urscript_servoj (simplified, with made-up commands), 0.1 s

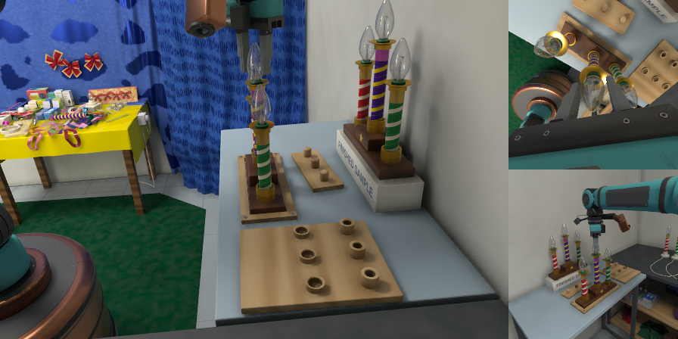R joints 9 15 74 0 91 127, 801 -126 266, -1 1 -100, 69 -72 -1, 41. Camera 739 -896 430, 5 89 -45, 99 -9 -6
servoj([0.1539, 0.2655, 1.2942, -0.0046, 1.5841, 2.2227])
rq_move(159)

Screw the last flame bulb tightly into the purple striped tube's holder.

servoj([0.1530, 0.2625, 1.2989, -0.0037, 1.5763, 1.8772])
